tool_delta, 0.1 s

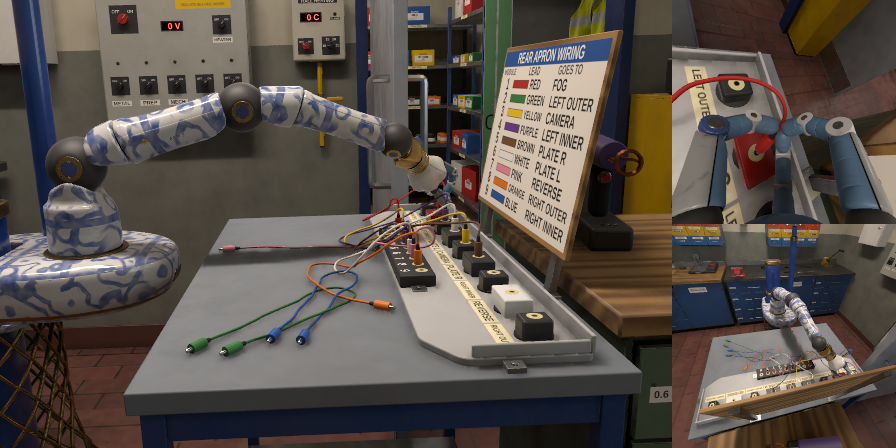R 257 275 1485, 54 58 60, 78 -8 -62, 2, tips 0 -15 133, 6 2 133, -6 2 134. Base. Camera 1203, -1 22 97, 100 3 0

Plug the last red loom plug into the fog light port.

R496500492501494500498t500502499i495498497m506497495 B500500500
